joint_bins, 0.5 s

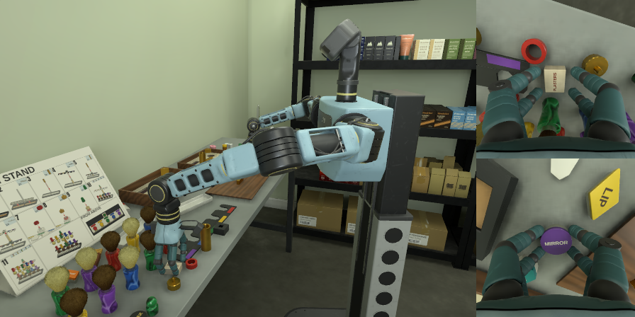R joints 102 98 -120 100 -95 73 76, 352 -528 19, 0 0 -100, -28 96 0, 33, tips 19 -24 131, 19 26 131, -19 26 131, -19 -24 131. L joints 98 40 -125 68 -71 65 106, 567 313 27, 0 0 -100, 9 100 0, 41, tips 19 29 131, 19 -29 131, -19 -29 131, -19 28 131. Torso joints 701. Base. Camera 346 1030 553, 5 -95 -30, -100 -5 -1

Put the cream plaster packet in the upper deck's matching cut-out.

128 128 128 128 128 128 128 33 128 133 126 128 121 126 128 121 126 128 135 126 126 127 128 127 128 127 128 91 128 127 128 128 130 128 128 130 128 128 126 128 128 128 128 128
